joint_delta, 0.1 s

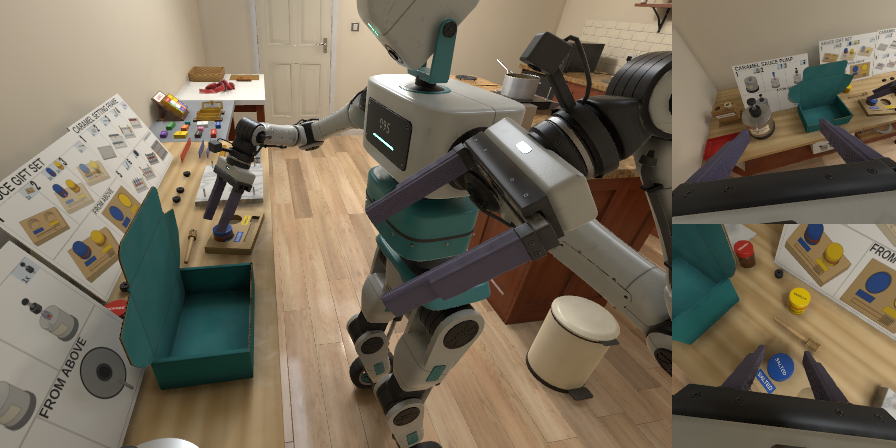R joints 37 49 -38 117 -128 82 24, 514 -218 927, 46 19 -86, 38 -92 0, 70. L joints -37 68 99 131 -70 95 14, 322 391 1234, 74 -24 -63, -27 -96 5, 128. Torso joints 394. Base. Camera 470 652 1450, -28 -80 -54, -95 30 4

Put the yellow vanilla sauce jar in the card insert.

R559441479412494510467503 B500500500
